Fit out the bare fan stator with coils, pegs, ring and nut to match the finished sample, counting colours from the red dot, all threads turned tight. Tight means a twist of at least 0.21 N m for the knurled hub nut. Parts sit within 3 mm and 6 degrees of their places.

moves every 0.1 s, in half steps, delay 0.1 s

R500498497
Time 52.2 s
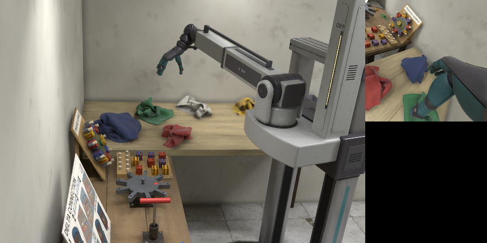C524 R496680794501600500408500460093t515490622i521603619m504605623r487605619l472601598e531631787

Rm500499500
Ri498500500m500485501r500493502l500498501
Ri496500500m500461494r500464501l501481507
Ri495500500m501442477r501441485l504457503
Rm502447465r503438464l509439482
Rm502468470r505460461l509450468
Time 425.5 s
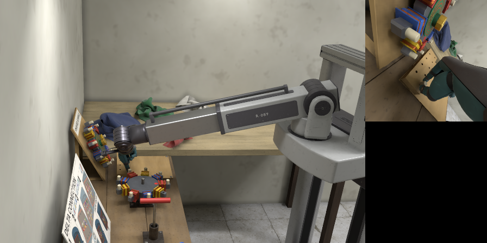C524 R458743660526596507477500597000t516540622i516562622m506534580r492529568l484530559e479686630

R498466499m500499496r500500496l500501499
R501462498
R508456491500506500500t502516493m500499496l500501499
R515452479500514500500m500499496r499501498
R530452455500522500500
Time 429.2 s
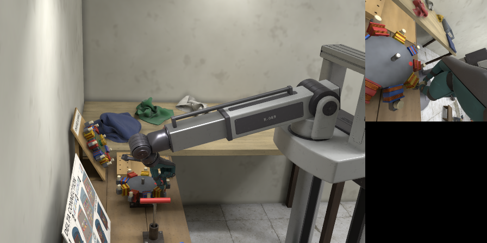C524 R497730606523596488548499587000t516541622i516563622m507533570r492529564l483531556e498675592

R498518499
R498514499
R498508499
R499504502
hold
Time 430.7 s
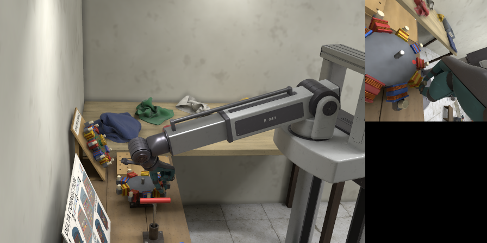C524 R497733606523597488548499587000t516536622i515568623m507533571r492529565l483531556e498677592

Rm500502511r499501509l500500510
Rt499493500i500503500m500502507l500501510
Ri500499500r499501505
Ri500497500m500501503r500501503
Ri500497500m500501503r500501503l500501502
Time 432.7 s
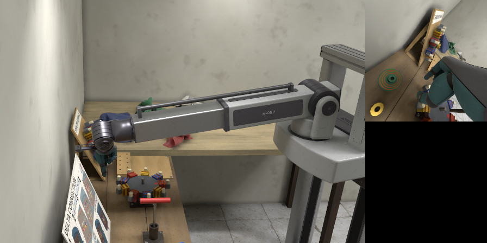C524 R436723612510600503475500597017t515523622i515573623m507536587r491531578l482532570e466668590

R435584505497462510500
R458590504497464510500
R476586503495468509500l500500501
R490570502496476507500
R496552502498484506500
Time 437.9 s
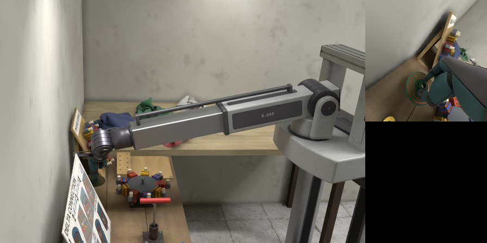C524 R434725614500600501477499597006t515527622i515565623m507532572r492528566l483531557e468671592

R578444511501536498500
R579462512501528498500
R573476509500516497500
R556492508498494499500
R542504506500474500500
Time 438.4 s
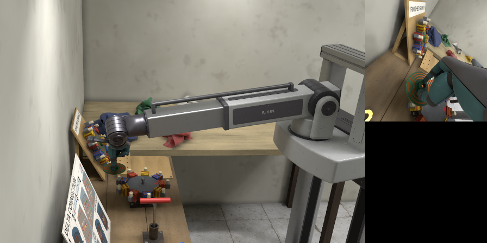C524 R453716616500600500494500600006t515527622i515565623m507533570r492529565l483531557e482662594

R532510506501464498500
R530508505501462498500
R530508505500462500500
R530508505500462500500
R530510505500462500500
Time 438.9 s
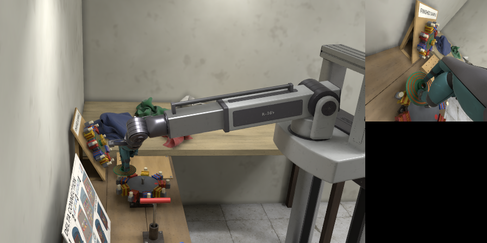C524 R461718617501600501461499592006t515527622i515565623m507533570r492529565l483531557e499664598

R530510505500464500500
R530508505500464500500
R530508505500462500500
R530510505500462500500
R530512505500462500500
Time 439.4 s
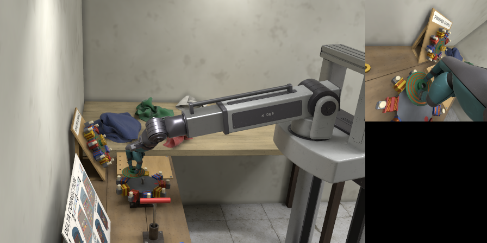C524 R470721618501600501432499573006t515527622i515565623m507533570r492529565l483531557e515666604

R529512506500464500500
R527512505500464500500
R525512505498468499500
R519512503497472500500
R512514502499480502500
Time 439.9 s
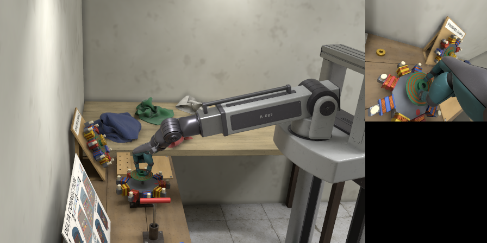C524 R477724619500600501413500549006t515527622i515565623m507533570r492529565l483531557e526668612

R504514501500490500500
R502510501500496500500
hold
hold
hold
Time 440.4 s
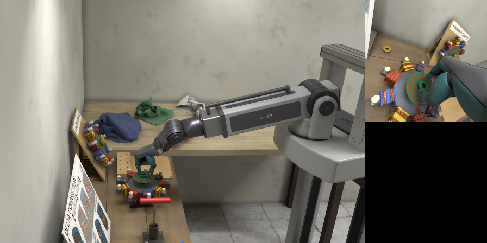C524 R478726619500600501410500545006t515527622i515565623m507533570r492529565l483531557e528669613

R496500499500500497500
R493502499
R494506500
R497512500
R497518500
R498522499
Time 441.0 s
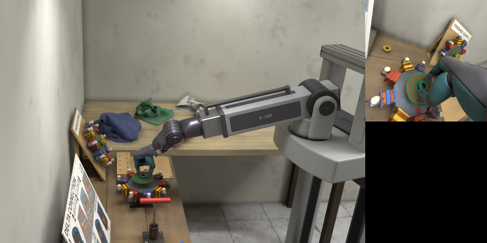C524 R477728619501600501410501545006t515527622i515565623m507533570r492529565l483531557e526671613

R500524500
R500522500
R497518500
R497510500
hold
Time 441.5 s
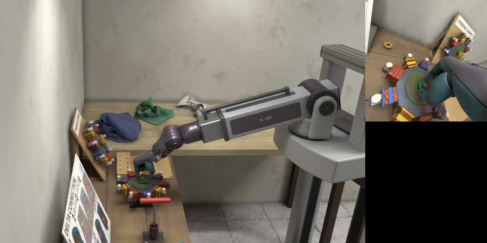C524 R477733619501600501410501544006t515527622i515565623m507533570r492529565l483531557e526675613

R500502500
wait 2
Rt501509498i501492499r500500498
Rt500503499i500497499r500500499
Rt500499500i500501500r500500501
R497500500r500500501
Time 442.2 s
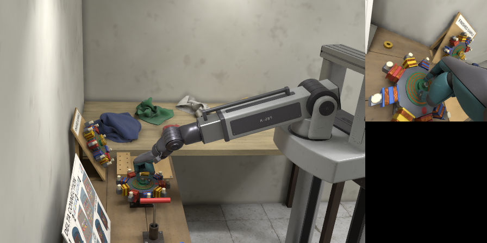C524 R477733619501600501410501545007t515526622i515565623m507533570r492529565l483531557e526675613

Ri500501500
Rt500499500i500501500r500500499
Rt500497500i500503500
Rt500493500i500509500m500500504r500500503l500500502
Rt500493500i500510500m500500507r499500505l500499506
Rt500496500i500507500m499502511r499502509l499501507
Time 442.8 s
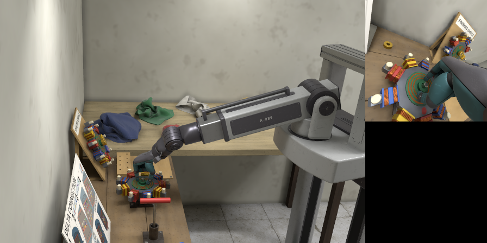C524 R477733619501600501410501545018t515520622i515573623m507532574r492529568l483531559e526675613

Rm499502509l500500505
Rr500502506l500500505
Rm500503504r500501504l500501506
Rm500501503l500502506
Rm500501503
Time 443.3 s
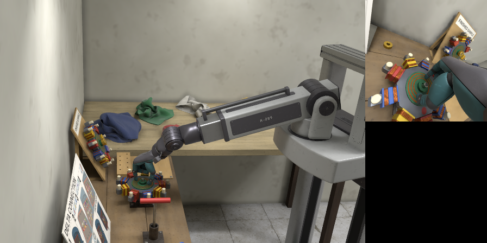C524 R477733619501600501410501545022t515519622i515576623m506536584r492531577l482532569e526675613

Rm500501502l500501502
Rm500501502
R500496500t500501500i500499500
R500480500t500505500i500495500m500500501
R495462496501498498500t500501500i500499500
R470462480500490500500
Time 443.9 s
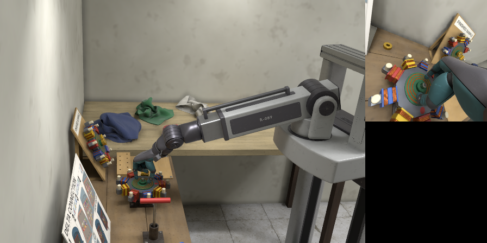C524 R477729619501600501410501544018t515521622i516573623m506536587r492531578l482532570e526672613

R443476462500482500500
R422496447500474500500
R411514441500472500500
R410526439499472502500
R411534438499470502500
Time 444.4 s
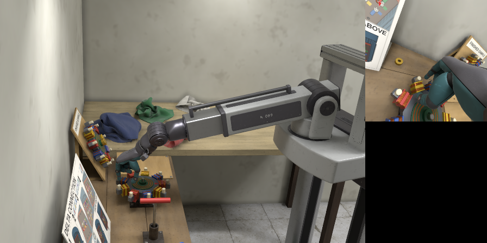C524 R457729606502600501403501524020t515520622i515575623m506536587r492531578l482532570e508672607

R414540441499470502500
R417548443499470502500
R429554453499474502500
R444556464499478502500
R465548476499482502500
